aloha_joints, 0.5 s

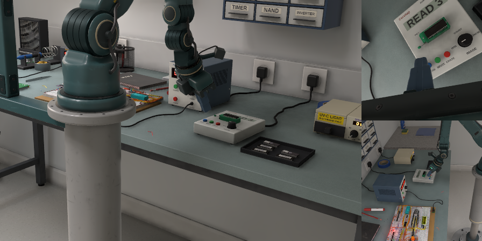R joints 3 37 143 4 -31 -156, 381 -39 74, 50 -9 -86, -40 -91 -14, 0. Camera -664 -669 426, 79 53 -31, 57 -82 4
[0.059, 0.648, 2.499, 0.067, -0.535, -2.731, 0.00]

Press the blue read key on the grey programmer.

[0.062, 0.396, 2.483, 0.057, -0.239, -2.755, 0.86]
